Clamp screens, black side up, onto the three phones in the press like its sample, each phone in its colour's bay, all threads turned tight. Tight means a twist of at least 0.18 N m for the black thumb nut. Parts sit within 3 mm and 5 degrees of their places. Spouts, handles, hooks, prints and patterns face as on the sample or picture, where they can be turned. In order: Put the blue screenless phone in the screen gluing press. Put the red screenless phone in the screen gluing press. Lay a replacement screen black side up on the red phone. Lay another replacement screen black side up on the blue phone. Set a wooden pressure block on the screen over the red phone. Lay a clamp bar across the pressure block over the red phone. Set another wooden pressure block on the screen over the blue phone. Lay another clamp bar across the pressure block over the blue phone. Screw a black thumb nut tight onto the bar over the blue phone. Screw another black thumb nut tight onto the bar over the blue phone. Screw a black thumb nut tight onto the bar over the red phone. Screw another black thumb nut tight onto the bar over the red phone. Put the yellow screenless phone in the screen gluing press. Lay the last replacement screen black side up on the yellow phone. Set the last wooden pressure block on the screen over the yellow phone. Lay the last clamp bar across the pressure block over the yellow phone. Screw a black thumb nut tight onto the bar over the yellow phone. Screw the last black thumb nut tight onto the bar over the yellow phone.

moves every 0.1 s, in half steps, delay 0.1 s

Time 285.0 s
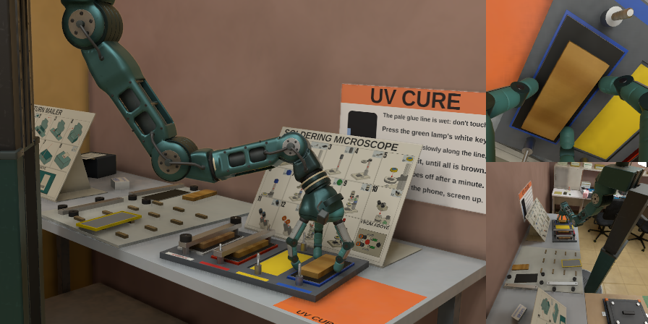C510 R545606555499600500418499557076t500455653i542524653m461523653e466558578

R498498502
Ri496498500
Ri498499500
hold
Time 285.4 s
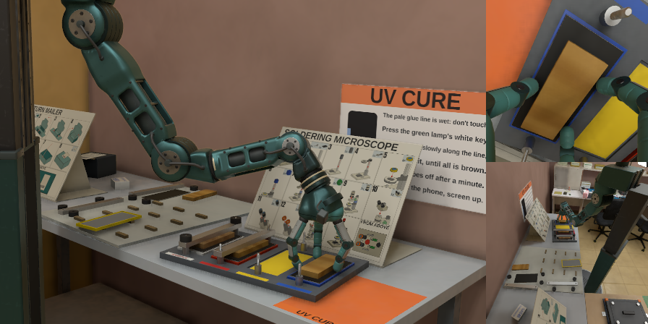C510 R544606555500600500418500557074t500455653i539523653m461523653e466558578

hold
R500488500
R500474500
R499458508500494500500
R494448523500488500500t500503500i497498500m503498500
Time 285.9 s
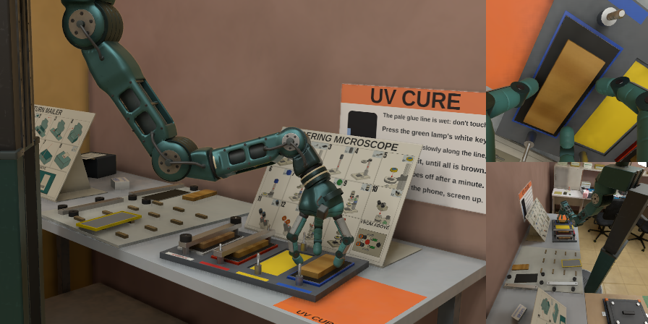C510 R544603555500600500418500557073t500455653i539522653m461523653e466558578

R485446550500482500500t500508500i492496500m508496500
R475454579500478500500t500512500i489494500m511494500
R461466605500474500500t500512500i489494500m511494500
R451476618500470502500t500503499i496498499m504498499
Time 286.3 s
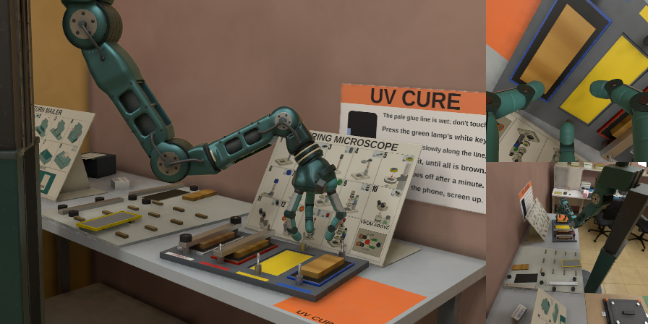C510 R540592571501600500410501543052t500466653i530517653m470517653e463561584

R441486621500468502500t500506498i492495497m508495497
R437494620500468502500t500501500i499500500m501499500
R430500616500468502500t500504500i496497499m505497499
R428500615502466502500t500505499i494496498m506496498
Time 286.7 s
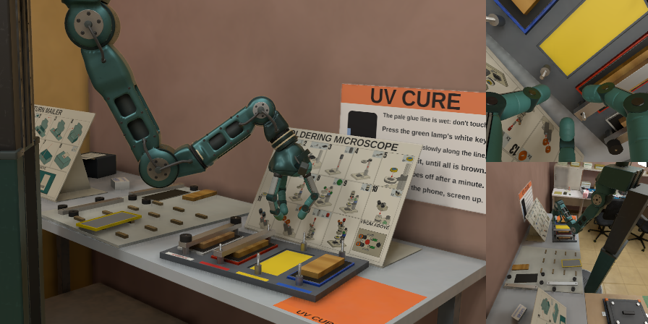C510 R527590595500600499402500521043t500470652i525515652m475515652e453566592

R424502613502464502500t500499500i500500501m500500501
R422502613502464500500t500502500i497498500m502499500
R420502611500462500500t500498501i503502502m496502502
R422502609500462502500t500500501
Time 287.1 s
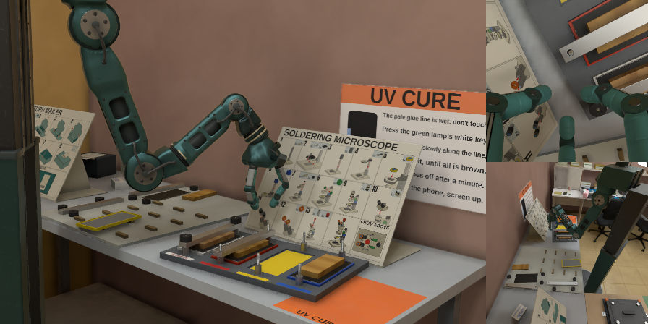C510 R513590616501600499400501499037t500472652i522513652m477513652e444568596

R426502609500460502500
R430502610502460502500
R434504614502460502500
R436504616502462502500
